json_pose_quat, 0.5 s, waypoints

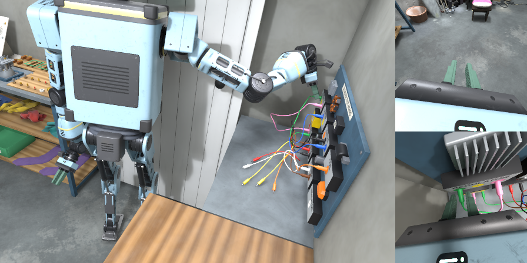R 141 -871 1064, -12 -52 -85, -97 22 0, 22. L -120 326 504, -80 26 -55, 42 89 -20, 22. Base. Camera -1047 -377 1598, 82 2 -58, 10 -99 11
{"right": {"position": [0.141, -0.871, 1.064], "rotation": [0.217, 0.600, -0.751, 0.171], "gripper": 0.022}, "left": {"position": [-0.120, 0.326, 0.504], "rotation": [0.476, -0.236, -0.847, -0.018], "gripper": 0.022}, "base": [0.000, 0.000, 0.000]}

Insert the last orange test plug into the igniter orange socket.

{"right": {"position": [0.125, -0.809, 1.090], "rotation": [0.250, 0.593, -0.740, 0.195], "gripper": 0.034}}
